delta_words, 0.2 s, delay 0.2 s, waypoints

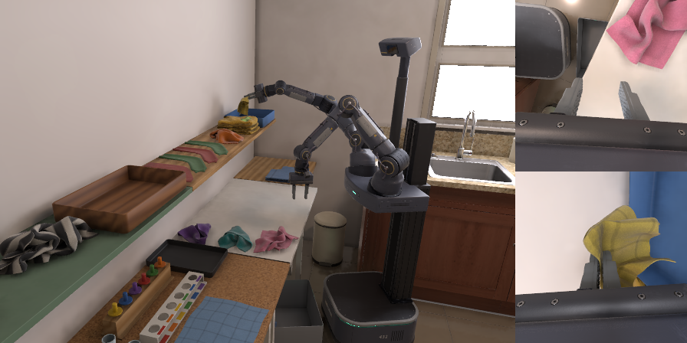R -64 338 2356, -91 31 26, 30 95 -9, 4. L 219 728 1721, 0 100 0, -99 0 -10, 49. Base. Camera 1670, 0 33 94, 100 -1 0

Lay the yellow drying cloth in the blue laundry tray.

R right 40 away 50 cw 4 open 2 L right 0 tipaway 0 B500500535
